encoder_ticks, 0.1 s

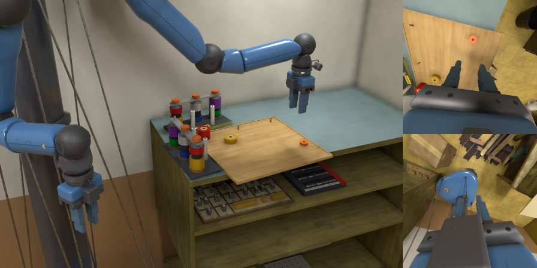R joints 8 -31 135 0 -104 0, 240 -239 123, 0 0 -100, -15 -99 0, 30. L joints 37 36 65 0 -102 -163, 528 554 169, -1 0 -100, 81 -58 0, 40. Torso joints 832. Base. Camera 894 -887 808, -41 79 -46, 89 46 -1
2145,1692,3583,2049,869,2050,30,2469,2461,2789,2046,889,198,40,832,0,0,2048

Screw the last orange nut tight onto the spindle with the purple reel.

2146,1692,3583,2049,869,2049,30,2477,2530,2656,2047,959,208,40,832,0,0,2048
